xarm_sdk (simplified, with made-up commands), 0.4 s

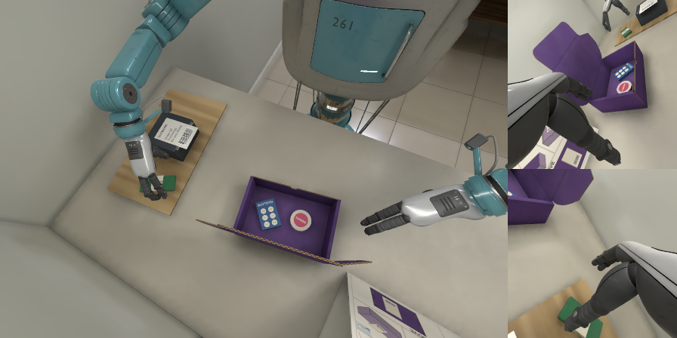R 550 -377 113, 2 1 -100, 91 41 2, 96, tips 15 -10 124, 21 104 125, 4 104 125. L 483 168 155, 11 -14 -98, -60 78 -18, 96, tips 15 12 123, 21 -106 124, 4 -106 126. Base. Camera 641 -24 657, -31 -22 -93, -35 93 -10
right.set_servo_cartesian([549.9, -377.0, 112.8, 178.6, -0.2, 114.2])
right.set_gripper_position(850)
right.move_thumb(15.3, -9.8, 123.7)
right.move_index(21.1, 103.6, 124.9)
right.move_middle(3.7, 104.4, 125.2)
left.set_servo_cartesian([482.7, 168.1, 154.7, -169.7, -0.2, -142.3])
left.set_gripper_position(850)
left.move_thumb(15.0, 12.0, 123.0)
left.move_index(21.1, -105.9, 124.0)
left.move_middle(3.8, -106.0, 125.7)
base.move(0.0, 0.0, 0.0)

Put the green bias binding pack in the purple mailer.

right.set_servo_cartesian([561.3, -441.2, 108.1, 178.6, -0.2, 111.6])
right.set_gripper_position(846)
right.move_index(21.1, 103.7, 124.9)
right.move_middle(3.7, 104.1, 125.6)
left.set_servo_cartesian([482.8, 168.1, 154.7, -169.7, -0.2, -142.3])
left.move_thumb(15.1, 11.9, 123.0)
left.move_index(21.2, -105.9, 124.0)
left.move_middle(3.7, -106.3, 125.6)
